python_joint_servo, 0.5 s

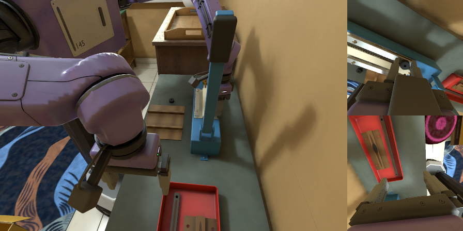R joints 126 64 48 107 -51 -92 -43, 482 -328 196, 0 0 -100, -96 -29 0, 94. L joints 102 14 57 78 -50 -76 110, 545 52 102, 0 0 -100, 53 -85 0, 32. Torso joints 771. Base. Camera 624 -451 524, -32 67 -67, 91 40 -4
right.servo_j([2.192, 1.118, 0.832, 1.871, -0.892, -1.602, -0.757])
right.gripper.move(0.094)
left.servo_j([1.774, 0.240, 1.001, 1.364, -0.870, -1.324, 1.916])
left.gripper.move(0.032)
torso.move(0.771)
base.move(0.000, 0.000, 0.000)

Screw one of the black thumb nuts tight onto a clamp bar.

right.servo_j([2.192, 1.120, 0.832, 1.873, -0.894, -1.601, -0.757])
left.servo_j([1.751, 0.259, 1.039, 1.376, -0.911, -1.344, 1.739])
left.gripper.move(0.019)
